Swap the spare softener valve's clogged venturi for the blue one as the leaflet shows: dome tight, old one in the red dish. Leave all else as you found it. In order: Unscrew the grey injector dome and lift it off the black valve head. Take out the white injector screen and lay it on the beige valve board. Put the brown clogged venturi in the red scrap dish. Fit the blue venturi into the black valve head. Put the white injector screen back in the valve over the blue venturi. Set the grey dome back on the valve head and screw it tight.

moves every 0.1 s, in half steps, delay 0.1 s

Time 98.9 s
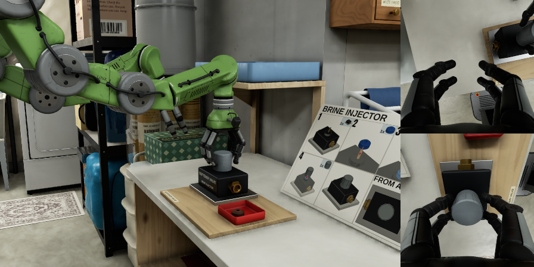C511 R515571521500600500414500449051t519466647i518533647m482533647r482467647e457518470 L480556557537592513521505402042t519529646i518471646m482471646r482529646e388525525

R498498498500392498500
R498500498500392500500
R498498498500392500500
R498498498502392500500
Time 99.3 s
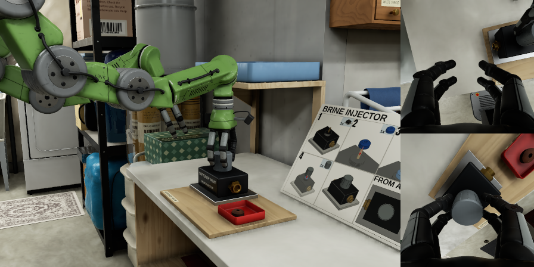C511 R515571521500600500473500404051t519466647i518533647m482533647r482467647e457515470 L480556557537592513521505402042t519529646i518471646m482471646r482529646e388525525

R498498498502392500500
R500498498500400498500
R498498498500436498500
R498498500500474500500
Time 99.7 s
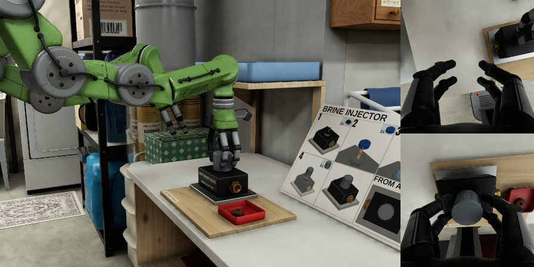C511 R515571521500600500546500411051t519466647i518533647m482533647r482467647e457513469 L480556557537592513521505402042t519529646i518471646m482471646r482529646e388525525

hold
R498498498
hold
hold
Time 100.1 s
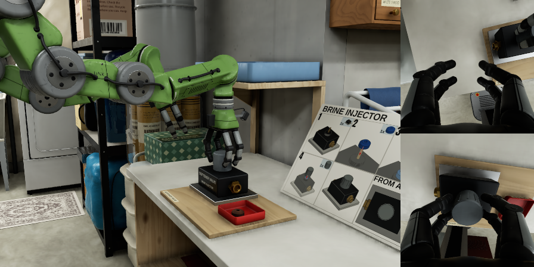C511 R515571521500600500556500417051t519466647i518533647m482533647r482467647e457512469 L480556557537592513521505402042t519529646i518471646m482471646r482529646e388525525

Rt500503500i500497500m500497500r500503500
Rt500509500i500491500m500491500r500509500
Rt500503499i500496499m500496499r500504499
Rt500512497i500482496m500483496r500517496
Rt499521493i500470489m500471489r500530489
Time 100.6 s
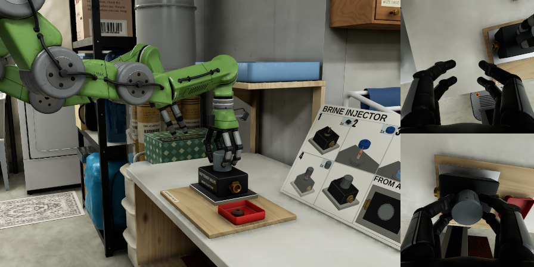C511 R515571521500600500556500417041t519472647i518528647m482528647r482471647e457512469 L480556557537592513521505402042t519529646i518471646m482471646r482529646e388525525

Rt499528489i500462482m500462483r500539482
R498498498500506500500t499524491i500466485m500468486r500534485
R498498498500542500500t499517494i500474490m500476491r500526490
R498498498500582500500
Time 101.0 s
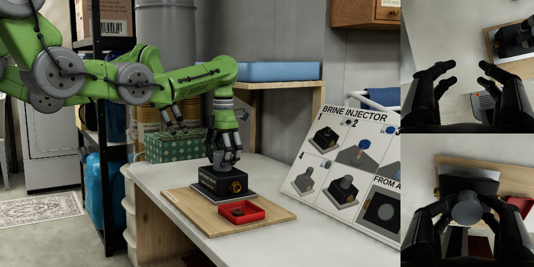C511 R515571521500600500555500416035t519474646i518526646m482525646r482474646e457513469 L480556557537592513521505402042t519529646i518471646m482471646r482529646e388525525

R498498498500604500500t499519493i500472489m500474490r500528489
R498498498500608500500t499521492i500469487m500470488r500531487
R500498498500608500500t499524490i500465484m500467485r500535484
R500498498500608500500t499525490i500464483m500465484r500536483
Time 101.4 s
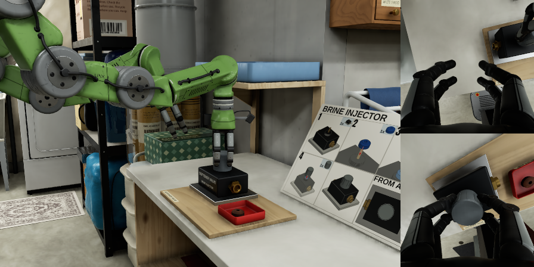C511 R515571521500600500493500400036t519474646i518526646m482525646r482474646e457515469 L480556557537592513521505402042t519529646i518471646m482471646r482529646e388525525

R500496498500608500500
R498496498500608500500
R498498498500608500500
R500496498500608500500
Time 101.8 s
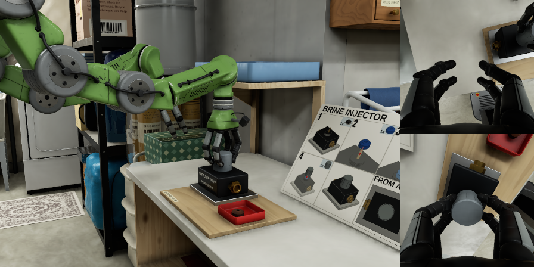C511 R515571521500600501425500433035t519475646i518526646m482525646r482474646e457518469 L480556558537592513521505402042t519529646i518471646m482471646r482529646e388525525

R498496498500608500500
R498496498500608500500
R498496498500608500500
R498496498500608500500
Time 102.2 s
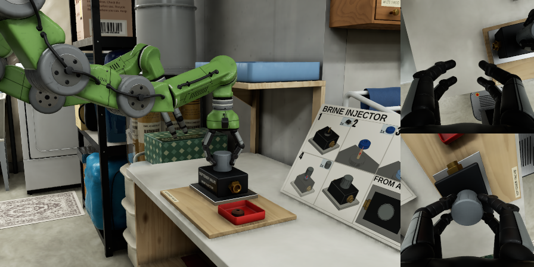C511 R515572521500600500400500504035t519475646i518526646m482525646r482474646e457520470 L480556558537592513521505402042t519529646i518471646m482471646r482529646e388525525

R498496498502608500500
R498496498502608500500
R498496498500608502500
R498496498500606502500
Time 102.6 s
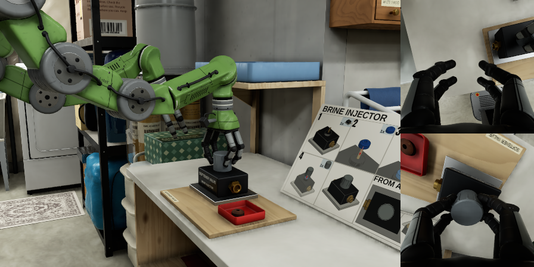C511 R515572521501600501431500573035t519475646i518526646m482525646r482474646e457522470 L480556557537592513521505402042t519529646i518471646m482471646r482529646e388525525

R498496498500608500500
R498496498500608500500
R498496498500608500500
R498496498502608500500
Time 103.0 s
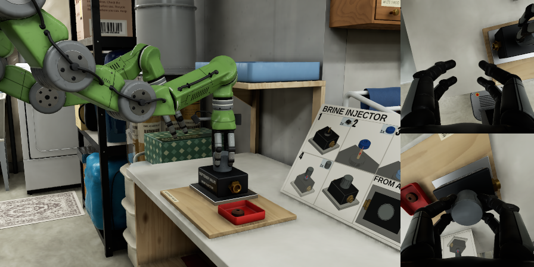C511 R515572521500600500501500600035t519475646i518526646m482525646r482474646e458522470 L480556557537592513521505402042t519529646i518471646m482471646r482529646e388525525

R498496498502608500500
R498496498500600500500
R498496498500564500500
R498496498500526500500
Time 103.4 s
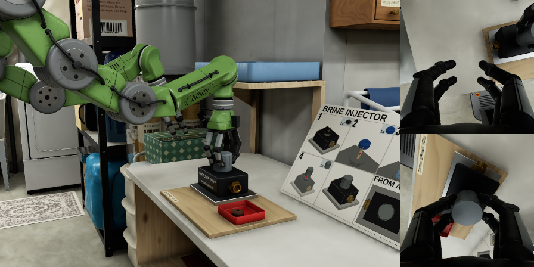C511 R515572521500600500569500573035t519475646i518526646m482525646r482474646e458523470 L480556557537592513521505402042t519529646i518471646m482471646r482529646e388525525

Rt499522491i500467485m500469486r500533486
Rt499517494i500474490m500476491r500525491
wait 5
Rt500509497i500486496m500487496r500514496
Rt500499500i500499500m500499500r500501500
Ri500501500m500501500r500499500
R496496498t500499500i500501500m500501500r500499500
